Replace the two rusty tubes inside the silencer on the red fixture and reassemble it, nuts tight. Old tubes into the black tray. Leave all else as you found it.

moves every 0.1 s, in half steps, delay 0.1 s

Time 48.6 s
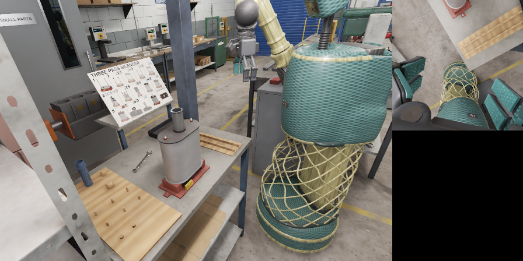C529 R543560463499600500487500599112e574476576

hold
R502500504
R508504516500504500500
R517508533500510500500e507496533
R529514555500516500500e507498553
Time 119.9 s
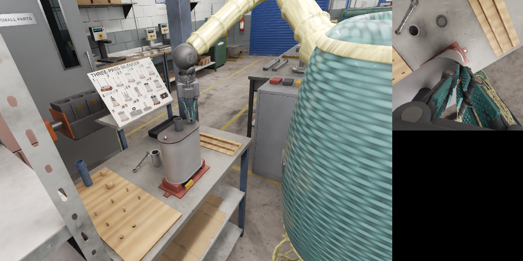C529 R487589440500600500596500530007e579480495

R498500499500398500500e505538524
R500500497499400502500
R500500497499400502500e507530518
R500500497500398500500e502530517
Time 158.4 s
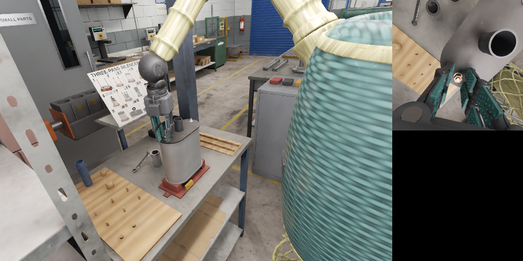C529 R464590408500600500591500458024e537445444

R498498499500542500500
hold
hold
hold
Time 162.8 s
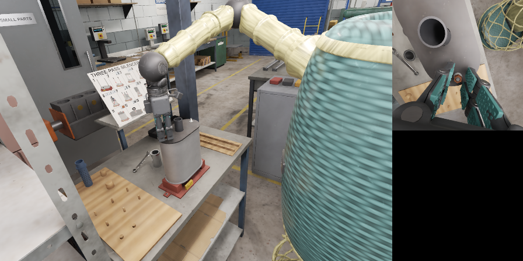C529 R464589408500600500514500401024e541501495

R500500497501600498500e499478492
R501498498501602498500
R501500498500602500500e502478491
R501500498500600500500
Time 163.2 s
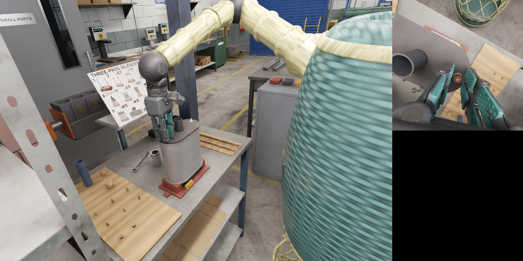C529 R464589408500600500441500420024e541495493

R501500498500600500500e501476488
R498498499501602498500
R498498499501602498500e501474488
R500498497500600500500
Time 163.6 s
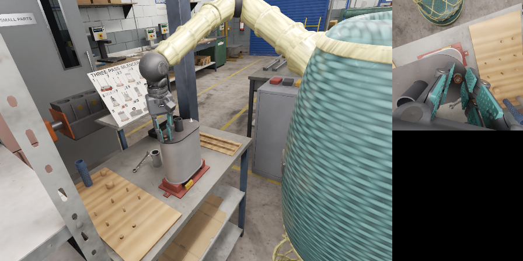C529 R464589408500600500401500484024e541490490

R501500498500600500500e502472484
R500500500500602500500
R500500500501602498500e500468480
R500498497501602498500
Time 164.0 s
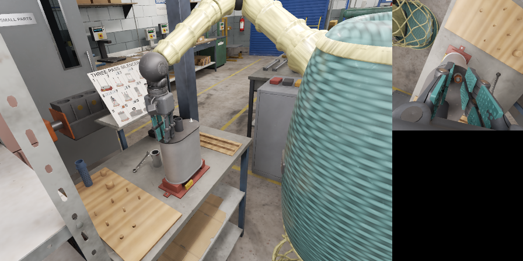C529 R464590408500600500419500558024e541483486

R500498497501604498500e498464476
R498498499500606500500
R500500500500606500500e501462473
R500498500500606500500
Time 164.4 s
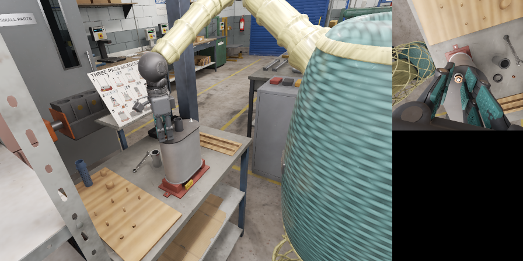C529 R464590408500600500476500597024e541476481

R500500500501606498500e498458466
R500500497501606498500
R498498499500608500500e498452456
R500498500500610500500e499452452
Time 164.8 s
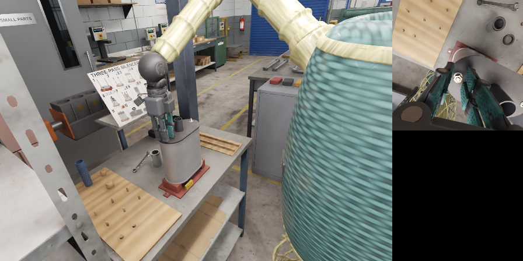C529 R464590408500600500554500584024e540467473

R501500498501610498500e495448444
R501500498501612498500
R500498500500614500500e496442426
R500498500500616500500e495446424
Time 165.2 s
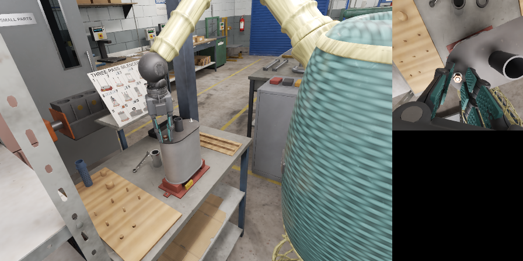C529 R464590408500600500599500515024e539455460

R500500500501616498500e491448413
R500500500501594498500
R500498497500546500500
hold
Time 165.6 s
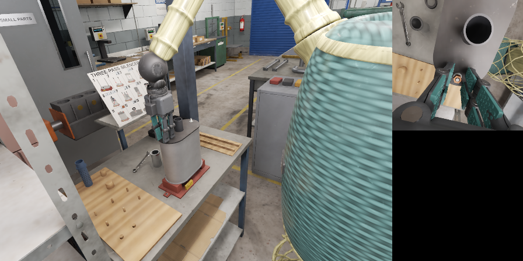C529 R464589408500600500575500434024e538443441

R500500503500500500500
R500500503
R500500497500498500476
R500500497502492501500
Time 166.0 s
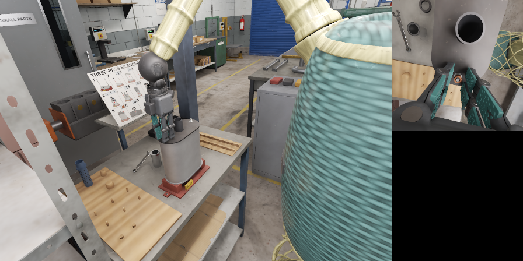C529 R464589408500600499574500433024e538443441

R500500500502472501500e498498499
R500498497500440500500
R500498497498418499500
R500498497497404500500e509544577
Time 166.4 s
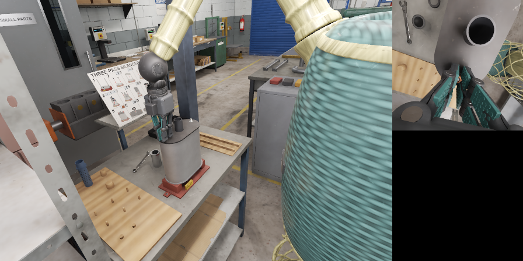C529 R464590408500600501592500460007e538446447

R500498497499392502500e510554586
R500498497499386502500
R500498497497384500500e508562582
R500498497497386500500e506564578
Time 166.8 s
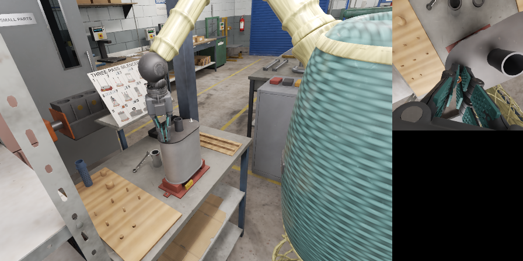C529 R464590408500600501591500541007e539458464

R500498497497388500500e507562568
R500498497497390500500
R500498497497390500500e504554551
R501498496497390500500e504554548
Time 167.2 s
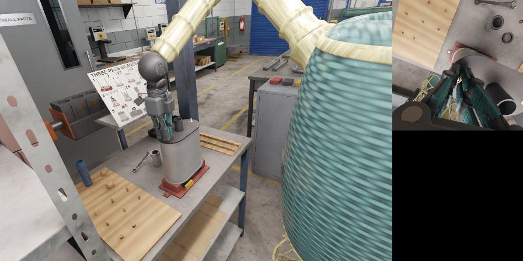C529 R464590408500600500539500592007e540467473

R501498496497394500500e504550541
R501498496497396500500
R501498496497396500500e503544535
R501498496499394502500
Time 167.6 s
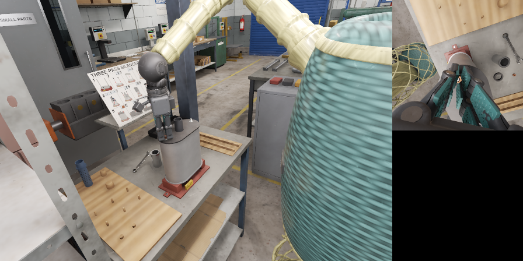C529 R464590408500600500459500591007e541477481

R501498496497394500500e501538526
R502496497497396500500e502540524
R502496497499398502500e503538525
R501498498499398502500
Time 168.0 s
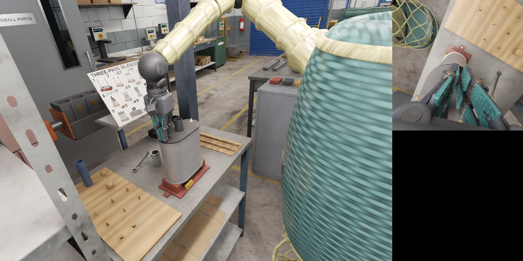C529 R464589408500600500403500524007e541487489

R501498498500400500500e501530516
R500498497500400500500
R501498498500400500500e499528514
R501496498498400499500
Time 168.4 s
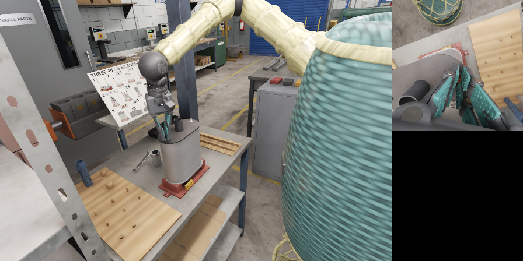C529 R464589408500600500414500449007e541493492

R500498500498400499500e500526513
R498498499499400502500
R500498497499402502500e500526513
R501498498500434500500
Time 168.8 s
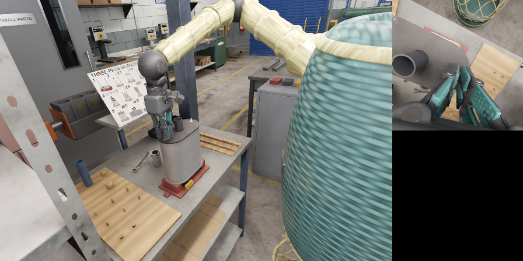C529 R464588408500600500464500407007e541497494

R500500500500476500500
R498500499500496500500
hold
R501498498
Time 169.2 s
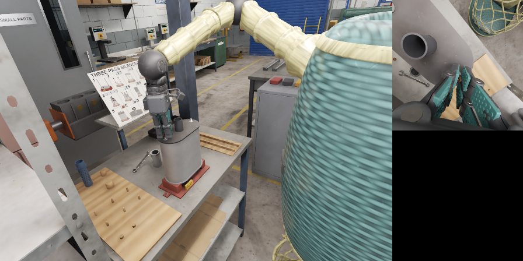C529 R464588408500600500493500400007e541499495

R500482500500502500500
R496460502500506500500
R484462511500516500500
R469478521500526500500
